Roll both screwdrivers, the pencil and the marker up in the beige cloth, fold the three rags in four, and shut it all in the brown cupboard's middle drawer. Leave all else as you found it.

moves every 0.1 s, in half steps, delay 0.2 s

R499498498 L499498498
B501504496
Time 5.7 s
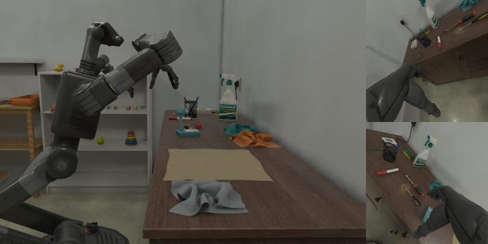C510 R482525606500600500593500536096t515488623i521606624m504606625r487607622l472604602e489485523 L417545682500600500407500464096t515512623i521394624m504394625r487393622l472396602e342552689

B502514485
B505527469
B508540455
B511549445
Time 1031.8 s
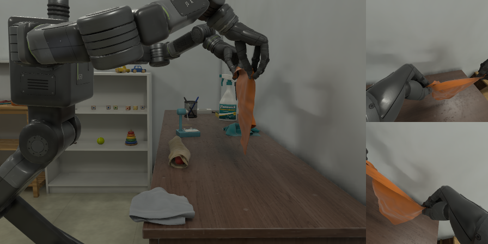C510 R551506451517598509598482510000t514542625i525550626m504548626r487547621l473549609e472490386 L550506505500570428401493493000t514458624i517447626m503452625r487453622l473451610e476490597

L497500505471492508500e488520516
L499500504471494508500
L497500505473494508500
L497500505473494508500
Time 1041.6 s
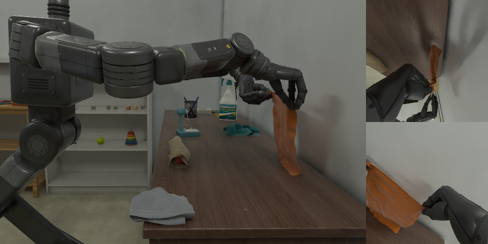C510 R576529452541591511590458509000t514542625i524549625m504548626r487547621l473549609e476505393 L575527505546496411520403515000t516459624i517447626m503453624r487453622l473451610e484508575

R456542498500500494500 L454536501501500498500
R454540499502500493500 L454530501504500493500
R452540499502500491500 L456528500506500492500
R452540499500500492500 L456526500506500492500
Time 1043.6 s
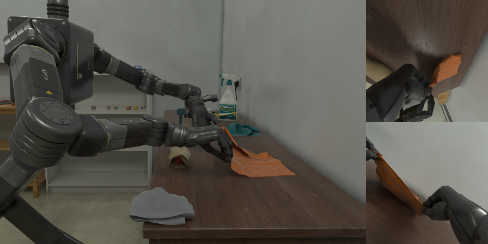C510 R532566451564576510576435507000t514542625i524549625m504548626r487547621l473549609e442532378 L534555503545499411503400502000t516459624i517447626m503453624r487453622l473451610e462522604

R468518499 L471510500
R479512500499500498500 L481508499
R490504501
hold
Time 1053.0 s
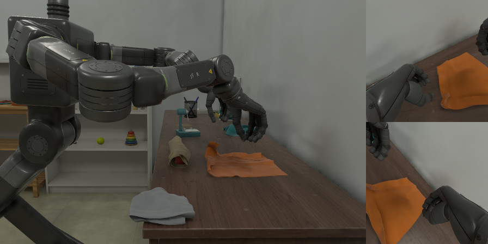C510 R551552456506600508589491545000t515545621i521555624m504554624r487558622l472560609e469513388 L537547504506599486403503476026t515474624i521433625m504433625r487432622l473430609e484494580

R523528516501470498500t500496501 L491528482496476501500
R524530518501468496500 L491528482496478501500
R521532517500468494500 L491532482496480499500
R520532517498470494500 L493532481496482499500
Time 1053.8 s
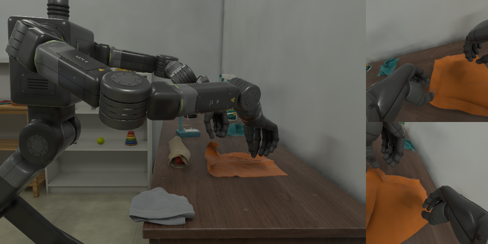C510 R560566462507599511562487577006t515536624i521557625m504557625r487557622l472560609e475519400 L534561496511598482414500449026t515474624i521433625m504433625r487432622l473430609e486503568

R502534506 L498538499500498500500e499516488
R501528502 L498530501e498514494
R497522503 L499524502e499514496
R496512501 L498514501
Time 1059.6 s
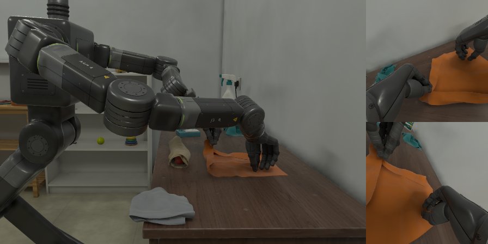C510 R561575463508599511559486579006t515536624i521557625m504557625r487557622l472560609e476523404 L531564499519597487406514469000t514457625i520450625m504451626r487453622l473451609e485503574

L488486510507522490500
L488486510507522488500
L490488509507522488500
L490490507504524486500
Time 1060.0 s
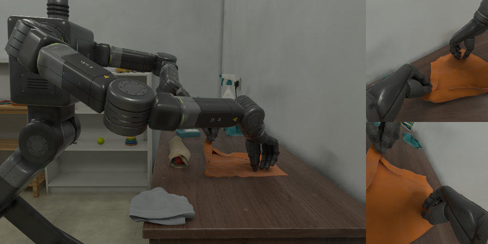C510 R561575463508599511559486579006t515536624i521557625m504557625r487557622l472560609e476523404 L530561500524596489404522485000t514457625i520450625m504451626r487453622l473451609e484500578

L488492510502522487500
L488494510500522485500e488492532
L489494512500522485500
L488496510501524487500
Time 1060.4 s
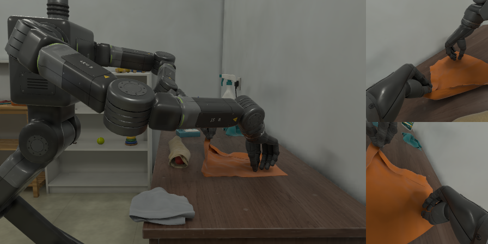C510 R561575463508599511559486579006t515536625i521557625m504557625r487557622l472560609e476523404 L528560502531594487405531500000t514457625i520450625m504451626r487453622l473451609e482499584

L488496510502522487500
R498500501 L490496509502522485500
L490498509500522485500
L489498512500524485500
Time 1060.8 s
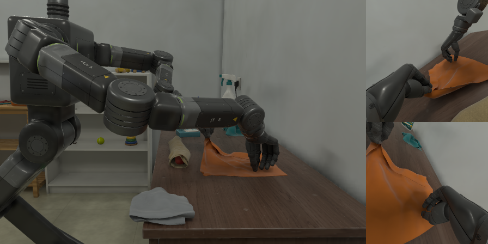C510 R561575464508599511559486579006t515536625i521557625m504557625r487557622l472560609e476523404 L526559503537591483409540515000t514457625i520450625m504450626r487453622l473451609e479499590

L489496512501522487500
L488496510502522487500e483496528
R498502499 L490498509502522487500e483496528
L490498509502522485500e481500528
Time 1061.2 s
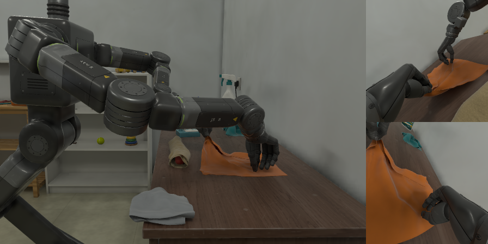C510 R561575464508599511559486580006t515536625i521557625m504557625r487557622l472560609e476523404 L525559505542588477417548528000t514457625i520450625m504450627r487453622l473451609e476499596

L488498510500522485500
L490496509501520487500
L492496509501518489500
L493496506500514492500
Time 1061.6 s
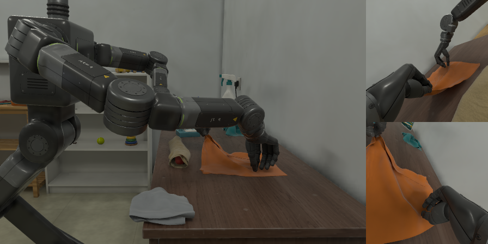C510 R561575464508599511559486579006t515536625i521557625m504557625r487557622l472560609e476523404 L523559506547584471427555540000t514457625i520450625m504450627r487453622l473451609e472500602

L495498504
L497498503499504498500
L498498501
hold
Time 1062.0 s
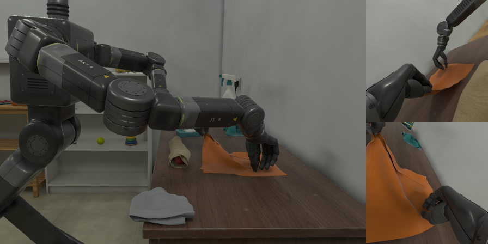C510 R561575464508599511559486579006t515536625i521557625m504557625r487557622l472560609e476523404 L522558507548582468431557545000t513457625i520450625m504450627r487453622l473451609e469500604

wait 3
L499498498
hold
hold
Rt500498500
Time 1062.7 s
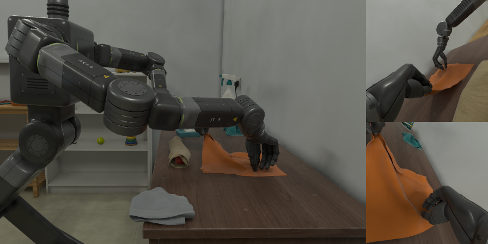C510 R561575464508599511559486579006t515536625i521557625m504557625r487557622l472560609e476523404 L523558507548582468432557545000t513457625i520450625m504450627r487453622l473451609e469500604

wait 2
L498500501
Rt500499500 L498504501502502499500
L499510502502502501500
L497514505503504503500
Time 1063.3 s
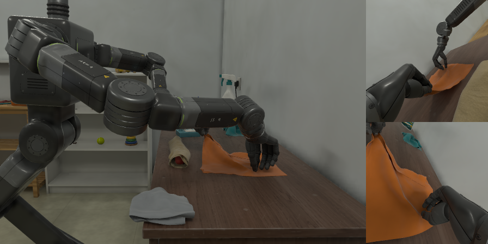C510 R561575463508599511559486579006t515536624i521557625m504557625r487557622l472560609e476523404 L523559507548582468432557545000t513457625i520450625m504450627r487453622l473451609e469500604

L496518507504504505500
Rt500499501 L496520509504504505500
L498522507504504507500e502496499
L498522507504506507500e503494497
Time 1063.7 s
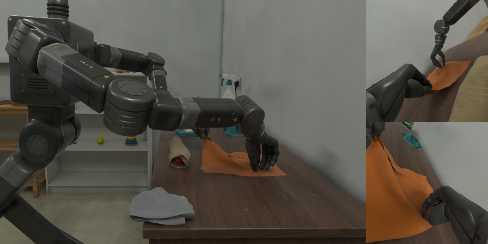C510 R561575463508599511559486579006t515536624i521557625m504557625r487557622l472560609e476523404 L522563508544584469431554549000t513457625i520450625m504450627r487453622l473451609e469501605

R498502501 L498522507505506505500e503494497
L496522507505506505500
L497520505504504505500
L497516505504504505500
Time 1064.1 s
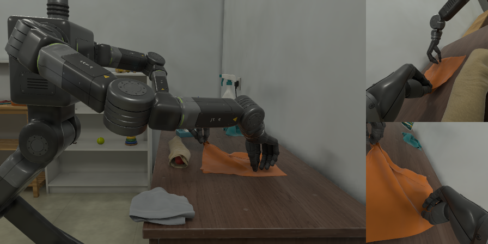C510 R561575464508599511559486579006t515536625i521557625m504557625r487557622l472560609e476523404 L522568510540587470431549553000t513457625i520450625m504450627r487453622l473451609e469500604

L497512505
L499506502502502501500
R498500499 L499504502
hold
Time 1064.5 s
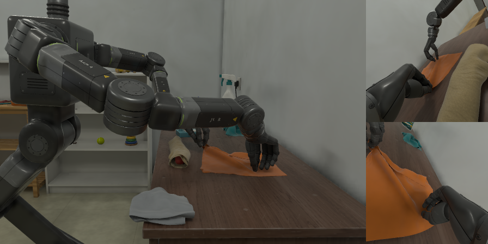C510 R561575464508599511559486579006t515536624i521557625m504557625r487557622l472560609e476523404 L522570510537588471431547555000t513457625i520450625m504450627r487453622l473451609e469500604

R498502501t500498500
hold
R498500501
Lt503482494i499510496m500505497r500499500l499498500
Rt501499501 Lt502495497i501497500m500496498r500492500l499492501
R498502499 Lt502510499i501488500m500485500r499485500l499486501
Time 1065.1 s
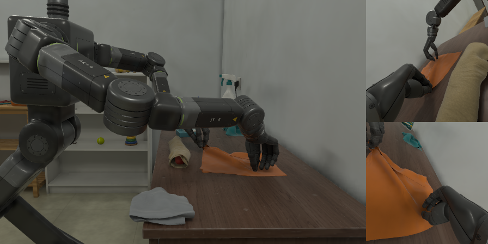C510 R561575464508599511559487580006t515536624i521557625m504557625r487557622l472560609e476523404 L522570511537588471431547555000t513457625i520450625m504450627r487452622l472450609e469500604

Lt502514500m500487500r500483500l500485500
Lt501516499i500487499m500487499r501489500
R498500501 Lt500510500m500495499r501494500l501493499
Lt500504500
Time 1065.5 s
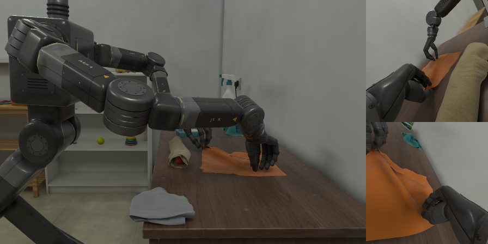C510 R561575463508599511559486579005t515537625i521557625m504557625r487557622l472560609e476523404 L521570511537588471431547555020t515471624i521437625m504435625r487435622l472434609e469500604

R498502501
Ll500499500
hold
hold
R498500501t501498500
hold
R498502501
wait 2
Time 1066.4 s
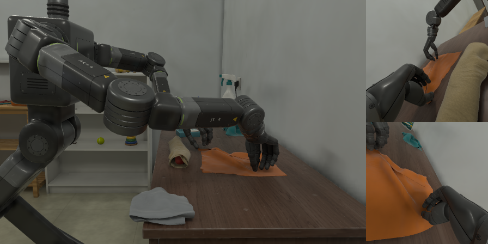C510 R561575464508599511559486579006t515536624i521557625m504557625r487557622l472560609e476523404 L521570511537588471431547555024t515473625i521434625m504434625r488433622l472431609e469500604

R498500499 L496494501
L495490504
L491482507
R498502501 L488474508
L488468510498500501500
R498500501 L491466511499498502500
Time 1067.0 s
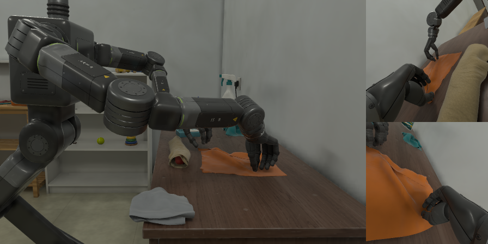C510 R561575464508599511559486579006t515536624i521557625m504557625r487557622l472560609e476523404 L520567512537588471431547555024t515473625i521434625m504434625r488433622l472431609e468498606

L500466508502494506500e504462499
L513468501503490510500e518448484
R498502499 L526470495504486513500e527442471
R498502499t500499501 L531472493505484517500
